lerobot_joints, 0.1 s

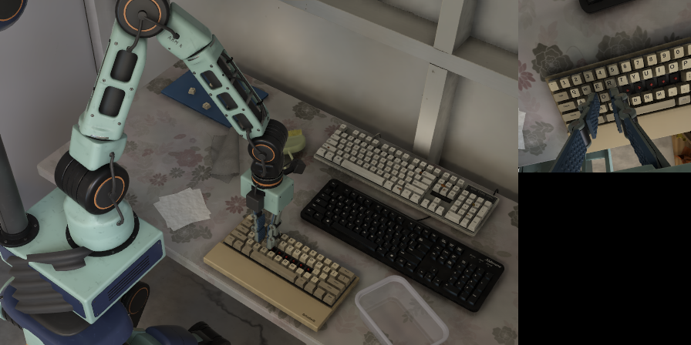R joints 6 21 -43 133 26 34 -69, 272 -238 49, 0 1 -100, 0 -100 -1, 20. Torso joints 251. Base. Camera -599 -873 1332, 56 42 -71, 60 -80 0
{"j1.pos": 6.0, "j2.pos": 21.2, "j3.pos": -42.9, "j4.pos": 133.1, "j5.pos": 26.1, "j6.pos": 34.2, "j7.pos": -69.0, "grip.pos": 14, "t1.pos": 251.3, "forward.pos": 0.0, "left.pos": 0.0, "turn_left.pos": 0.0}

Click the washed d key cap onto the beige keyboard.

{"j1.pos": 5.5, "j2.pos": 20.7, "j3.pos": -43.3, "j4.pos": 133.0, "j5.pos": 25.5, "j6.pos": 34.5, "j7.pos": -68.3, "grip.pos": 0, "t1.pos": 251.3, "forward.pos": -0.2, "left.pos": -0.2, "turn_left.pos": 0.0}
